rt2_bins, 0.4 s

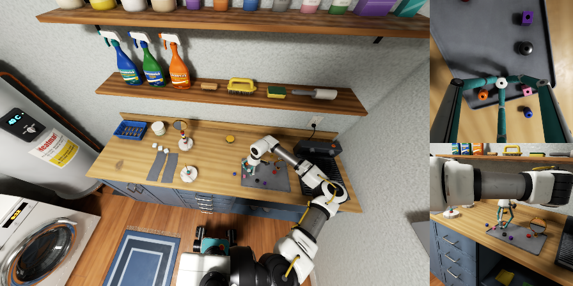R 559 -210 16, 0 0 -100, -63 78 0, 21, tips 0 -17 198, 15 9 198, -14 9 198. Camera 107 -3 967, 58 5 -82, 7 -100 0

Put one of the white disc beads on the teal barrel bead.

0 126 147 165 128 128 128 246 128 128 128 128 128 128 128 128 128
